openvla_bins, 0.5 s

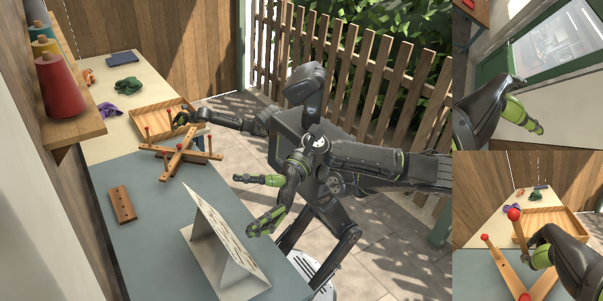R -287 -128 1798, -69 65 33, -28 -65 71, 3, tips 15 35 124, 16 61 125, 7 45 63, -10 42 56, -22 42 51. L 39 107 688, -97 17 -15, -22 -81 54, 96, tips 15 12 123, 21 -106 124, 4 -106 125, -13 -107 122, -28 -104 102. Base. Camera 1151, -2 -80 -60

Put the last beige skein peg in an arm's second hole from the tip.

188 109 196 133 144 143 0 128 128 128 128 128 128 128 128 128 128 128 128 128 128 128 129 128 128 128 128 128 255 128 128 128 128 128 128 128 128 128 128 128 128 128 128 128 128 128 128
